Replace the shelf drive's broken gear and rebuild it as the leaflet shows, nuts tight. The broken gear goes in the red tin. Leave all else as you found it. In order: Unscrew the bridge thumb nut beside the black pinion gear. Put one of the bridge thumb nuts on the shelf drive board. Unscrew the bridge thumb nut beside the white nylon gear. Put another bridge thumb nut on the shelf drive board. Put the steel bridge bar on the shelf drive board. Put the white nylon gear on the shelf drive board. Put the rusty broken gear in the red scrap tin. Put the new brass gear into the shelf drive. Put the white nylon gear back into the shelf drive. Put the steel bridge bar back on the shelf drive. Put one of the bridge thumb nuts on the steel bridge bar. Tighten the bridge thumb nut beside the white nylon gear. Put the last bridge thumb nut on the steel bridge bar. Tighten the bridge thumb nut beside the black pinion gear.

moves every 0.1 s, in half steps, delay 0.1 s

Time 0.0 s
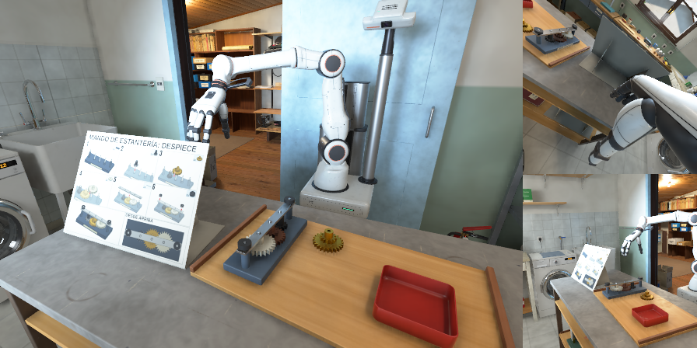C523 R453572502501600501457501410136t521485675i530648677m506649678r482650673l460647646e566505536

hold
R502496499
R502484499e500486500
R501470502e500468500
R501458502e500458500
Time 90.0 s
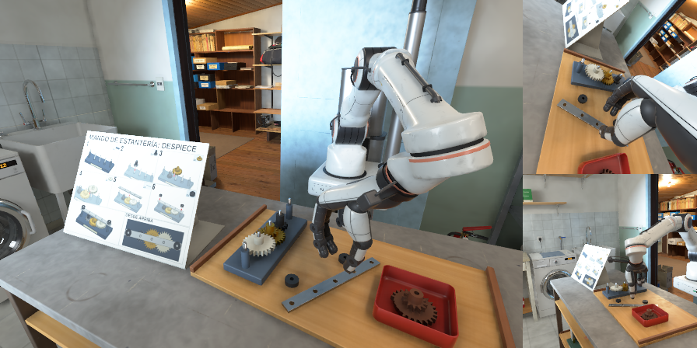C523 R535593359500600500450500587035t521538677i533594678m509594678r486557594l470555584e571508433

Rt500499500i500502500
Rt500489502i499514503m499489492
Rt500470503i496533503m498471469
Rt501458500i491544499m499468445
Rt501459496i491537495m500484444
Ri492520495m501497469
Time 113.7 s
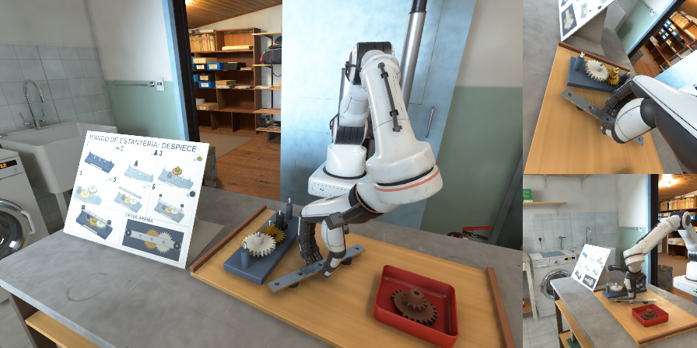C523 R529605367500600500451500587018t521546676i534586678m508586677r486558582l469559574e568505436

R498494501r500502498
hold
hold
hold
R498482504
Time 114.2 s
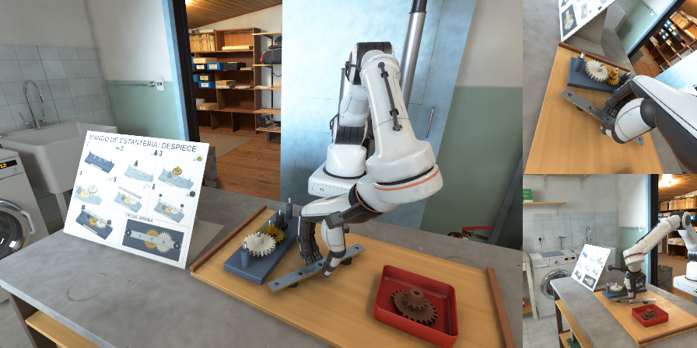C523 R529605367500600500451500587018t521546676i534586678m508586677r486560580l469559572e568505436

R495466507500498500500
R484454515500490500500
R469450529500482500500
R453446544500472500500
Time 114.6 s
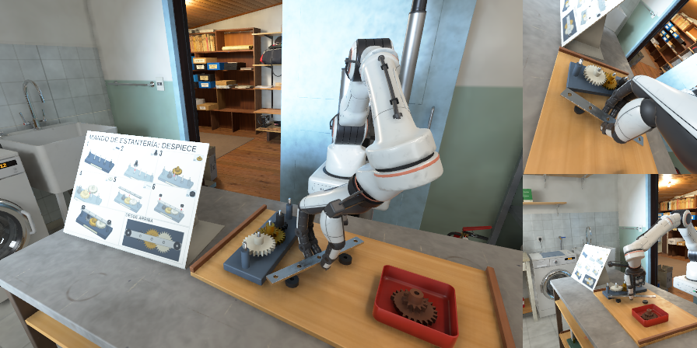C523 R527599368500600501448500586018t521546676i534586678m508586677r486560580l469559572e568502439

R442444553500466500500
R436444558498464501500
R438446557498464501500
R444450552501466502500
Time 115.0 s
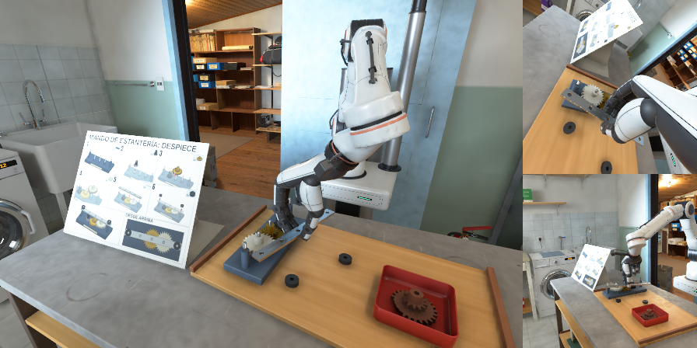C523 R515588379501600500429501571018t521546676i534586678m508586677r486560580l469559572e568489454

R451456544501472502500
R460466537501478502500
R469480529500482503500
R481504518500490503500
